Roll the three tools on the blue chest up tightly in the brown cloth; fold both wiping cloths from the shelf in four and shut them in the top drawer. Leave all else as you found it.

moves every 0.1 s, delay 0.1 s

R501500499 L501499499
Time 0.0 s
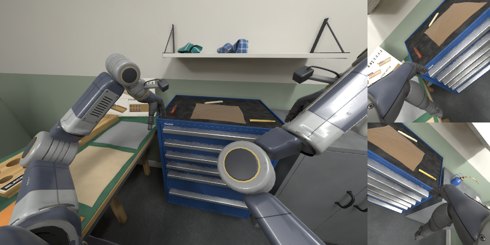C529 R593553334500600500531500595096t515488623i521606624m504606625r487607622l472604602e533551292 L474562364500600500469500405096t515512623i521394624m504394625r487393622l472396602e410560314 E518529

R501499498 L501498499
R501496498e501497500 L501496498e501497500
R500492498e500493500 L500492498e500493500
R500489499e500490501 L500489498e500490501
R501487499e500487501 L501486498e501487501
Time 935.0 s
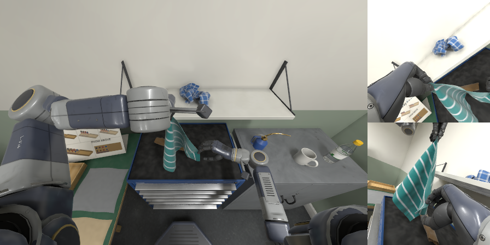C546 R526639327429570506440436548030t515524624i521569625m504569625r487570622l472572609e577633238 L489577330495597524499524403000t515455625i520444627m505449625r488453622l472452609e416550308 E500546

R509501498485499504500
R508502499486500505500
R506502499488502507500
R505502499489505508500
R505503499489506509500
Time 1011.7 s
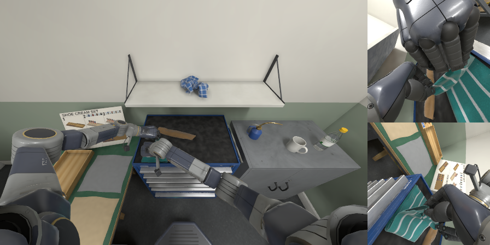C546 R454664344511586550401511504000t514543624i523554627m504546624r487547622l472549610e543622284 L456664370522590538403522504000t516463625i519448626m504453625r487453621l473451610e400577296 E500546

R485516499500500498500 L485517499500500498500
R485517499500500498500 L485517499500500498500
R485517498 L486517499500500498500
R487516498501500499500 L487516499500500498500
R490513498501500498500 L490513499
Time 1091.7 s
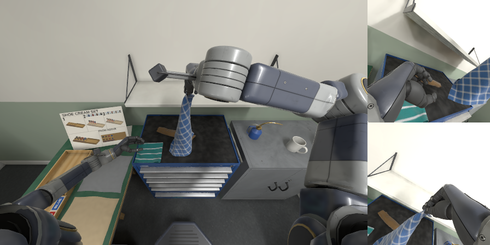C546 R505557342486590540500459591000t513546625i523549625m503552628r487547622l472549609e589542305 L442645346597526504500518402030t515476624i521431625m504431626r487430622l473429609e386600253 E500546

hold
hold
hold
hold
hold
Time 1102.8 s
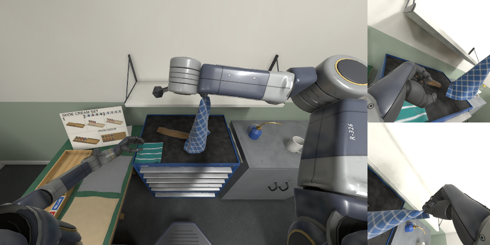C546 R522569355547584526499471596000t513546625i523549625m503552628r487547622l472549609e576534307 L442645346597526504500518402030t515476624i521431625m504431626r487430622l473429609e386600253 E500546

R506504504499502495500
R506504503499502495500
R506503502499502495500
R504502501499501496500
R504502501499501497500
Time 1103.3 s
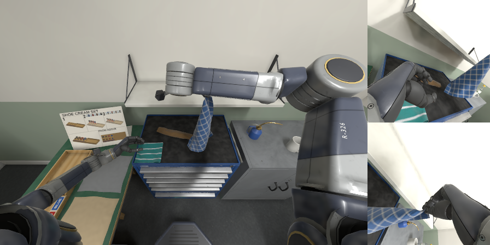C546 R524571358556580522500473596000t513546625i523549625m503552628r487547622l472549609e574534308 L442645346597526504500518402030t515476624i521431625m504431626r487430622l473429609e386600253 E500546

hold
R502500499500501499500
R502500499
hold
hold
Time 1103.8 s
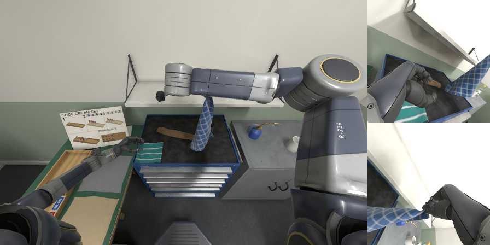C546 R525572358558579521501474597000t513546625i523549625m503552628r487547622l472549609e573534308 L442645346597526504500518402030t515476624i521431625m504431626r487430622l473429609e386600253 E500546

hold
hold
hold
hold
hold
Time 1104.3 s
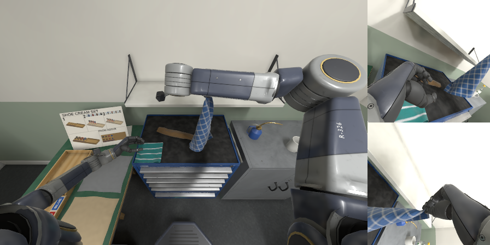C546 R525572358558579521500474597000t513546625i523549625m503552628r487547622l472549609e573534308 L442645346597526504500518402030t515476624i521431625m504431626r487430622l473429609e386600253 E500546

hold
hold
hold
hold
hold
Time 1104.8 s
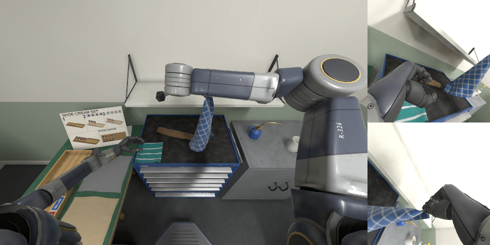C546 R525572358558579521500474597000t513546625i523549625m503552628r487547622l472549609e573534308 L442645346597526504500518402030t515476624i521431625m504431626r487430622l473429609e386600253 E500546

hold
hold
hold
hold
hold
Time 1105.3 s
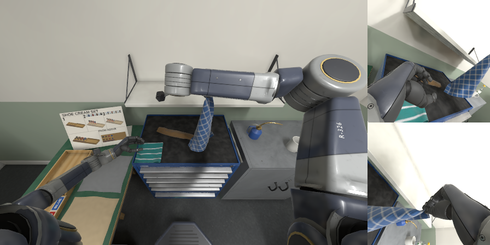C546 R525572358558579521500474597000t513546625i523549625m503552628r487547622l472549609e573534308 L442645346597526504500518402030t515476624i521431625m504431626r487430622l473429609e386600253 E500546

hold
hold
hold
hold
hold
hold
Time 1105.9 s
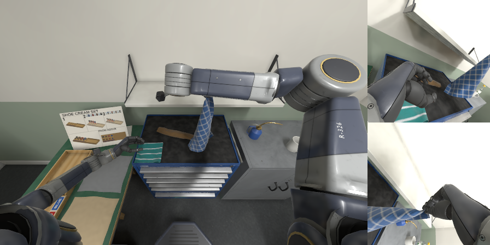C546 R525572358558579521500474597000t513546625i523549625m503552628r487547622l472549609e573534308 L442645346597526504500518402030t515476624i521431625m504431626r487430622l473429609e386600253 E500546

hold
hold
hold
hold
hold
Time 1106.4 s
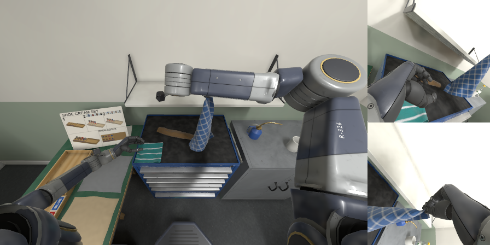C546 R525572358558579521500474597000t513546625i523549625m503552628r487547622l472549609e573534308 L442645346597526504500518402030t515476624i521431625m504431626r487430622l473429609e386600253 E500546

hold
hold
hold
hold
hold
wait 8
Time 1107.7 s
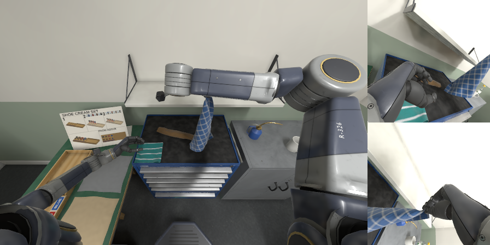C546 R525572358558579521500474597000t513546625i523549625m503552628r487547622l472549609e573534308 L442645346597526504500518402030t515476624i521431625m504431626r487430622l473429609e386600253 E500546

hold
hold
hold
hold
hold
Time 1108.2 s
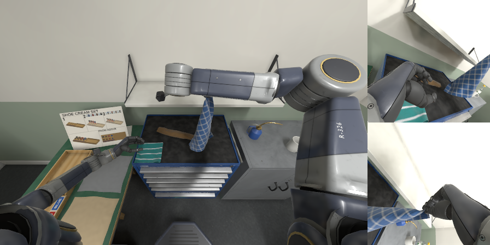C546 R525572358558579521500474597000t513546625i523549625m503552628r487547622l472549609e573534308 L442645346597526504500518402030t515476624i521431625m504431626r487430622l473429609e386600253 E500546

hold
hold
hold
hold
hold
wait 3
